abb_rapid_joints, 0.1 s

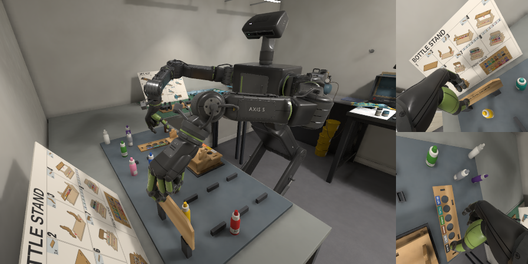R joints 101 38 -107 86 90 -96 98, 493 -239 891, -43 21 -88, 46 -78 -42, 52, tips 15 2 125, 15 92 126, 6 44 74, -10 40 66, -21 39 60. L joints 91 32 -81 54 70 -64 25, 705 261 964, 0 0 -100, -100 0 0, 24, tips 15 -27 124, 23 -66 125, 7 -67 125, -9 -41 66, -21 -39 60. Torso joints 356. Base. Camera 850 588 1283, -53 -74 -42, -81 59 -1
T_ROB_R: MoveAbsJ [100.8,38.2,-107.1,85.8,89.8,-95.6,97.7], vmax, fine, tool0;
T_ROB_R: g_MoveTo 51.5;
T_ROB_R: Set_thumb [15.2,1.5,124.8];
T_ROB_R: Set_index [14.9,92.2,125.5];
T_ROB_R: Set_middle [5.9,43.9,74.0];
T_ROB_R: Set_ring [-9.8,40.1,66.5];
T_ROB_R: Set_little [-21.0,38.7,59.5];
T_ROB_L: MoveAbsJ [90.9,31.5,-81.1,54.3,70.1,-63.8,25.2], vmax, fine, tool0;
T_ROB_L: g_MoveTo 24.2;
T_ROB_L: Set_thumb [15.1,-27.2,124.1];
T_ROB_L: Set_index [23.5,-66.3,125.3];
T_ROB_L: Set_middle [6.6,-66.5,125.2];
T_ROB_L: Set_ring [-9.5,-40.7,65.7];
T_ROB_L: Set_little [-21.4,-38.9,60.2];
Set_torso [355.9];
Set_base [0.0,0.0,0.0];

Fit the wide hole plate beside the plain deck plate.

T_ROB_R: MoveAbsJ [100.6,36.6,-108.2,86.6,87.9,-97.2,108.0], vmax, fine, tool0;
T_ROB_R: g_MoveTo 51.9;
T_ROB_R: Set_thumb [15.2,1.2,124.8];
T_ROB_R: Set_index [15.0,92.4,125.5];
T_ROB_R: Set_middle [6.1,43.5,74.4];
T_ROB_R: Set_ring [-9.9,40.1,66.8];
T_ROB_R: Set_little [-20.7,38.8,59.5];
T_ROB_L: g_MoveTo 24.3;
T_ROB_L: Set_thumb [15.0,-27.1,124.1];
T_ROB_L: Set_index [23.5,-66.9,125.2];
T_ROB_L: Set_middle [6.6,-66.6,125.2];
T_ROB_L: Set_little [-21.1,-38.2,59.6];
